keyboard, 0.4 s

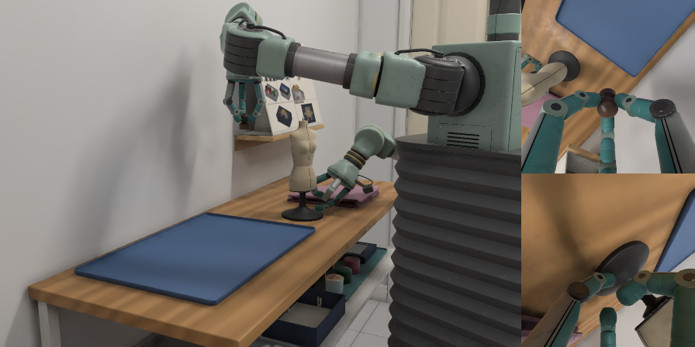R 162 366 1409, -61 77 -20, -73 -64 -24, 11, tips 0 2 146, 16 10 108, -17 10 108. L -44 110 1353, -1 100 0, -78 -1 -62, 21, tips 0 18 146, 16 -9 146, -16 -10 146. Base. Camera 1228, 0 19 98, 100 1 0

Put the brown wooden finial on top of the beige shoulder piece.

R> x1 thumb 0 -1 1 L> d100 r27 w24 q23 x15
